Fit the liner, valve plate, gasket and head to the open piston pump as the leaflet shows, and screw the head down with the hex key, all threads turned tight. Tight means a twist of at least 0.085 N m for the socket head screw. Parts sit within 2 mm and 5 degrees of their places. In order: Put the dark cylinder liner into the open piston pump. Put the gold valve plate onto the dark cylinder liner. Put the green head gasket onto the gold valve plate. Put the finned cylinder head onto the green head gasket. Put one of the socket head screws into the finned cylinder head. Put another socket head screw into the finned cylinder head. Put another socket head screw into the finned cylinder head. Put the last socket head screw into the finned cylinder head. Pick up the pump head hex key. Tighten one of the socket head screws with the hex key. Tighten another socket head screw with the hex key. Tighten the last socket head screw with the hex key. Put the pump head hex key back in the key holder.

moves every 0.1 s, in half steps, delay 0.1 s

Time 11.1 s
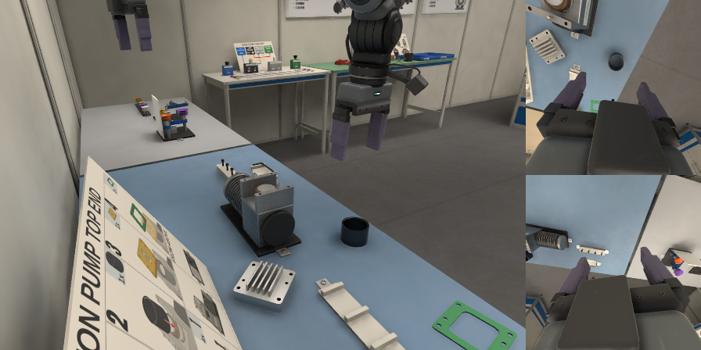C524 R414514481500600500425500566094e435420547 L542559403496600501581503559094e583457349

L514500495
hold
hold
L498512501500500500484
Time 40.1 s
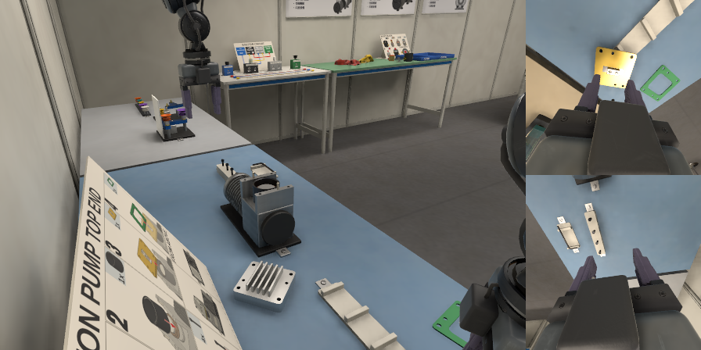C524 R455556474500600500411500455068e425451530 L553592312492599515546490588047e588477353

R500500500
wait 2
L497510502
L496524505
L496538508499500498500
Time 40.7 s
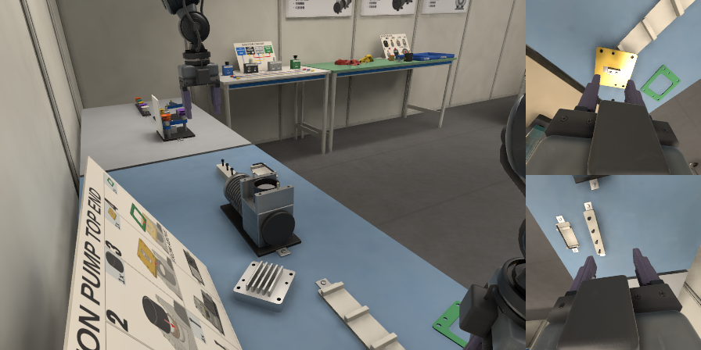C524 R455556474500600500411500455068e426451531 L552593312492599515546490588047e588478354

L497542507e472534520
L495540506e474534521
L498532504
R500500500 L497520502499500498500
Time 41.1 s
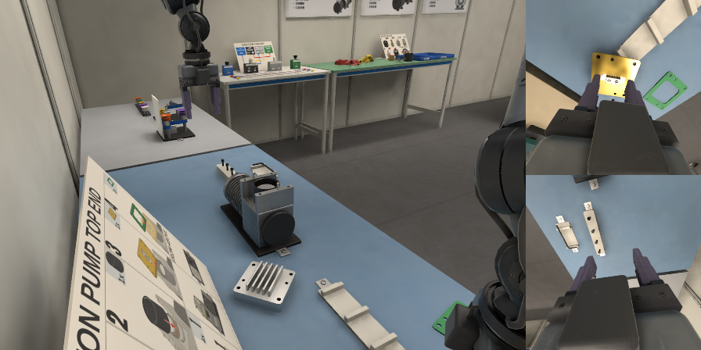C524 R454556474500600500411500455068e426451531 L552602313493599514546490588047e582485358

L498512501
hold
hold
hold
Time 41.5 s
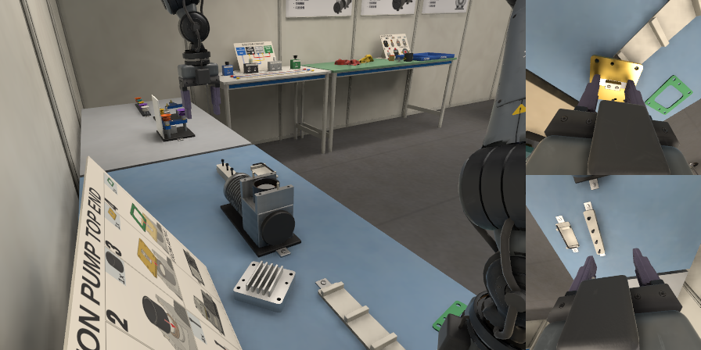C524 R454556474500600500411500455068e426451531 L551605314494599514546490588047e579488361

hold
L500500500500500500460
L500500500500500500460
L500500500500500500460
L500500500500500500460
L500500500500500500472
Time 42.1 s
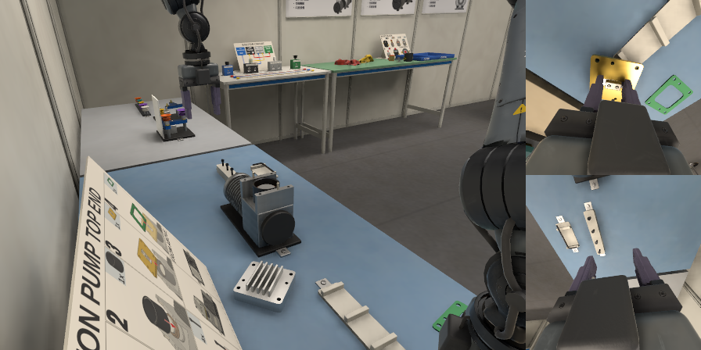C524 R454556474500600500411500455068e426451531 L551605314494599514546490588028e579488361

hold
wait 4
L502492499500502500500
L500482500498506501500
L495464506498522504500
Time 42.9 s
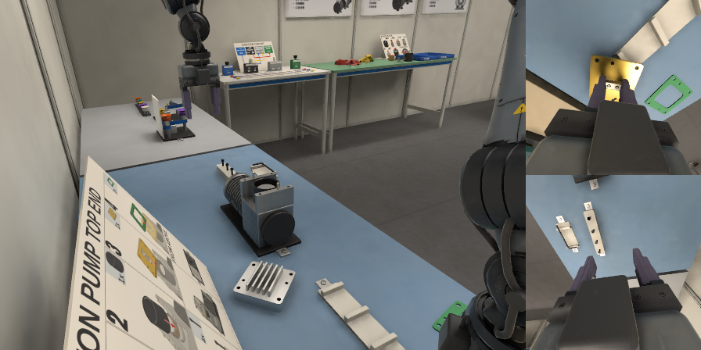C524 R454556474500600500411500455068e426451531 L551604314494599514546490588027e579488360

L488448518496540505500
L477442536495558506500
L469444552496574508500
L464450563496580508500
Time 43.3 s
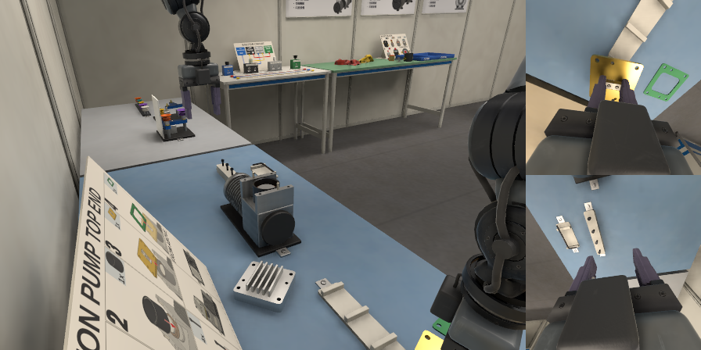C524 R455557474500600500411500455068e426451531 L549594318494599512570495572027e590475352

L460456568493582507500
L459460569493582507500e504460492
L460462571496582508500e495470494
L458466572495582506500e490480497
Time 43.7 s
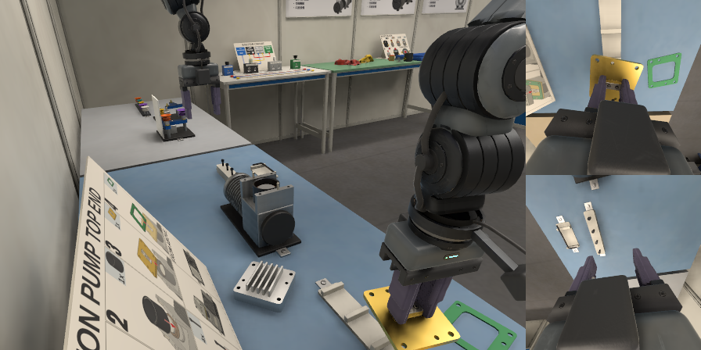C524 R454556474500600500411500455068e426451531 L540584332496599510599503517027e592464349

L457466570495582506500
L455468572495582506500
L458470572495582506500e467478502
L458470575495582504500e466486505
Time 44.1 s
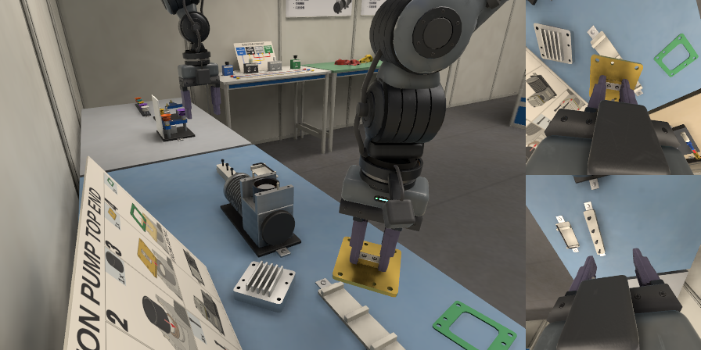C524 R455556474500600500411500455068e426451531 L531577348496600508589507455027e589458349

L457472573495582504500e467498506
L455472574495584504500e460496509
L458474575495584504500e449486512
L455476574495582504500e434474518
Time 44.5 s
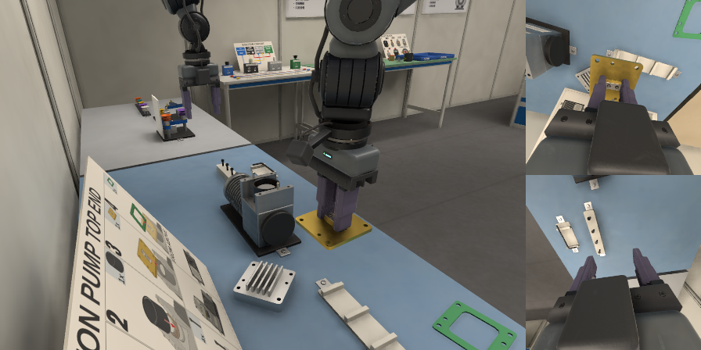C524 R455556474500600500411500455068e426451531 L521571364498600506544506410027e581456350

L457478573497582502500
L455478574497582502500
L456480576497582502500
L454484577497582500500
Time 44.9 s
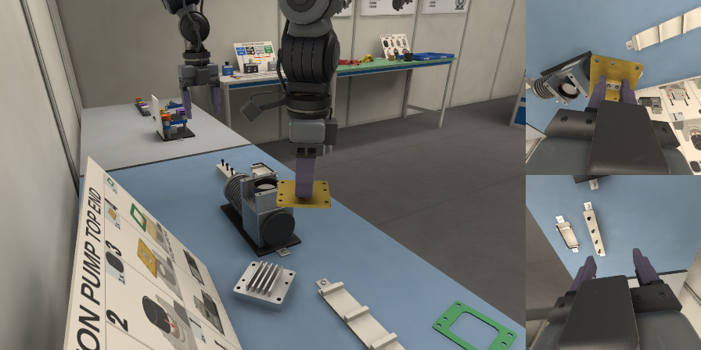C524 R454556474500600500411500455068e426451531 L512566379498600504490503401027e566451355

L455488574497582500500
L457496570498578501500
L464504563498572501500
L474508546497554500500
